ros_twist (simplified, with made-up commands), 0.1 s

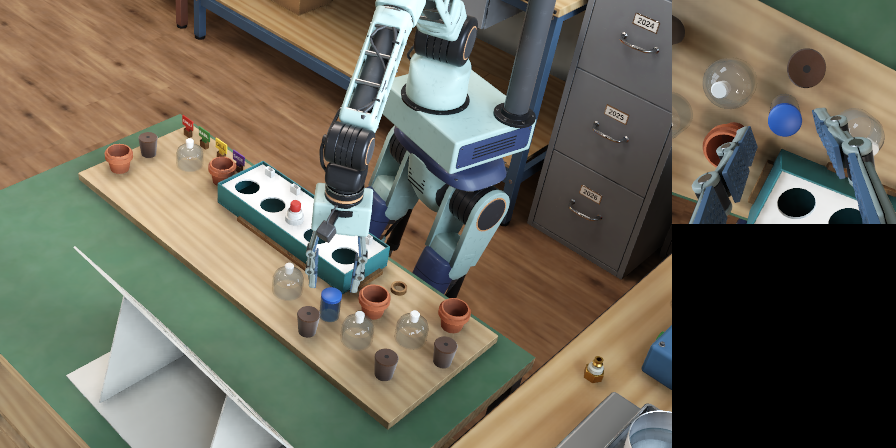R 492 337 112, 0 0 -100, 80 -59 0, 60. Base. Camera 1220 1326 1230, -46 -63 -63, -84 53 9

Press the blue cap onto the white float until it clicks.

twist: {linear: {x: 0.004, y: 0.004, z: -0.090}, angular: {x: 0.00, y: 0.00, z: 0.00}}
gripper: {position: 0.056}
cmd_vel: {linear: {x: 0.000, y: 0.000}, angular: {z: 0.00}}
